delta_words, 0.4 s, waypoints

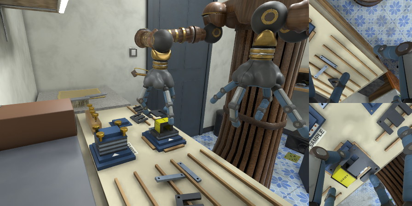R 13 258 718, -6 100 8, 87 1 48, 75, tips 0 -46 179, 116 0 177, -1 48 179, -116 0 177. L 298 206 504, 0 100 0, 87 0 49, 88, tips 0 54 179, 146 0 157, 0 -54 179, -146 0 158. Camera 391, 1 31 95, 100 -2 0

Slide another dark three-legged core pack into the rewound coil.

R right 1 down 39 near 1 tipaway 1 close 15t500530486i501500499m501458479r499500500 L near 1 tipaway 0 open 1t500500500i500500500m500500500r500500500
